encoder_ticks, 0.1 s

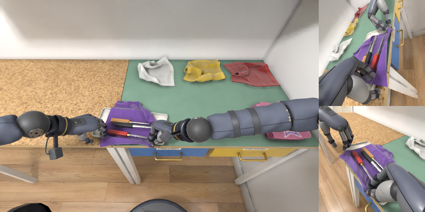R joints 78 30 -113 118 -150 34 -87, 379 57 846, -27 38 -88, 82 57 -1, 0, tips 14 40 125, 21 50 125, 4 48 126, -13 47 122, -28 49 109. L joints 84 86 -117 128 68 -27 -3, 375 273 853, 4 0 -100, -65 76 -2, 29, tips 15 -25 125, 21 -69 125, 4 -68 126, -13 -70 121, -28 -72 109. Torso joints 696. Base. Head 5 52. Camera 125 7 1401, 61 5 -79, 9 -100 0
2934,2395,757,3390,338,2431,1054,0,14,40,125,21,50,125,4,48,126,-13,47,122,-28,49,109,3000,3028,721,3508,2820,1744,2013,29,15,-25,125,21,-69,125,4,-68,126,-13,-70,121,-28,-72,109,696,0,0,2048,2104,2639

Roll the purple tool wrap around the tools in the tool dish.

2934,2395,756,3390,338,2430,1053,0,17,63,116,19,38,121,5,41,122,-13,48,122,-28,49,109,2962,3047,724,3546,2583,1767,2274,21,15,-30,124,21,-65,125,4,-65,126,-13,-66,121,-28,-68,109,696,0,0,2048,2104,2639
